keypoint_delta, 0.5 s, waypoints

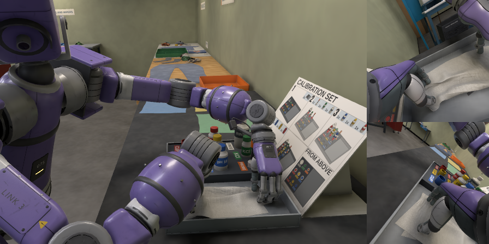R 7 459 623, 0 100 0, -4 0 100, 64, tips 16 8 124, 20 89 125, 4 84 125, -13 85 122. L 191 459 640, -12 99 -2, -15 0 99, 36, tips 15 -21 125, 21 -72 125, 4 -72 125, -13 -73 122. Base. Camera 480, -1 36 93, 100 3 0

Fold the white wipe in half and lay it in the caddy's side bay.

R499500507503499503501501493t500509500i501492500m500501500r500499500 L500502486499500504501500496t500499500i500500501m501498501r500500500 B500500500
